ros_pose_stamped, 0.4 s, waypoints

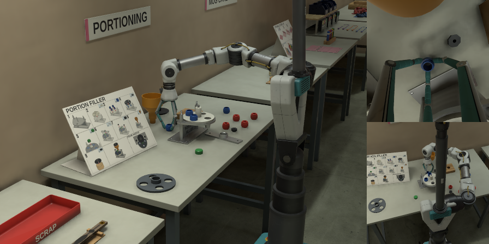R 669 -78 21, 0 0 -100, -86 -50 0, 32, tips 0 -23 199, 19 11 200, -19 11 200. Base. Camera -580 1940 900, 47 -81 -34, -87 -50 0
pose: {position: {x: 0.6694, y: -0.0780, z: 0.0214}, orientation: {x: 0.867, y: -0.499, z: 0.000, w: 0.000}}
gripper: {position: 0.0316}
thumb: {thumb_x: 0.0000, thumb_y: -0.0227, thumb_z: 0.1988}
index: {index_x: 0.0188, index_y: 0.0108, index_z: 0.1997}
middle: {middle_x: -0.0192, middle_y: 0.0111, middle_z: 0.1996}
base: {forward: 0.0000, left: 0.0000, turn_left: 0.000}

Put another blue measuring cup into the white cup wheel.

pose: {position: {x: 0.6693, y: -0.0786, z: 0.0440}, orientation: {x: 0.867, y: -0.499, z: 0.000, w: 0.000}}
gripper: {position: 0.0166}
thumb: {thumb_x: 0.0000, thumb_y: -0.0068, thumb_z: 0.1942}
index: {index_x: -0.0023, index_y: -0.0018, index_z: 0.1918}
middle: {middle_x: 0.0021, middle_y: -0.0014, middle_z: 0.1917}
